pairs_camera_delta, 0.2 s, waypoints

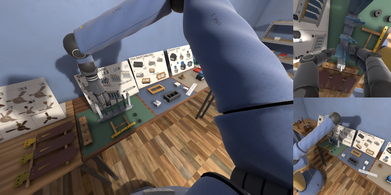R -288 37 643, 0 75 66, 74 45 -50, 36, tips 0 -31 176, 15 23 176, -15 33 178. Base. Camera 588, 0 -75 -66

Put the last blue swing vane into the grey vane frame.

position x=+1 y=+6 z=+4 rotation rx=+0.4 ry=-0.3 rz=+0.3 grip=-15 thumb thumb_x=+0 thumb_y=+7 thumb_z=-2 index index_x=+0 index_y=+0 index_z=+0 middle middle_x=+0 middle_y=-12 middle_z=-3 | base forward=+0 left=+0 turn_left=+0.0
